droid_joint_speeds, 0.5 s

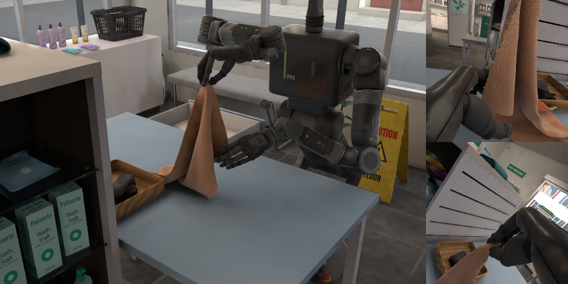R joints 111 0 -92 76 38 -116 96, 590 -33 1177, 42 -36 -83, 63 -54 56, 0, tips 13 37 125, 23 50 126, 4 52 126, -12 47 121, -28 49 109. L joints 24 14 -32 112 8 -49 69, 532 -8 934, 38 -73 -58, -92 -23 -31, 70, tips 14 -4 124, 21 -89 125, 4 -89 125, -13 -89 122, -28 -92 108. Torso joints 279. Base. Camera 1556 760 1557, -71 -57 -41, -62 78 0

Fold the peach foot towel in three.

[0.00, 0.00, 0.00, 0.00, 0.00, 0.00, 0.00, 1.00, 0.000, 0.000, 0.000, 0.000, 0.000, 0.000, 0.000, 0.000, 0.000, 0.000, 0.000, 0.000, 0.000, 0.000, 0.000, 0.00, -0.02, -0.01, -0.02, -0.02, 0.01, 0.00, 0.27, 0.000, 0.000, 0.000, 0.000, 0.000, 0.000, 0.000, 0.000, 0.000, 0.000, 0.000, 0.000, 0.000, 0.000, 0.000, 0.000, 0.000, 0.000, 0.000]
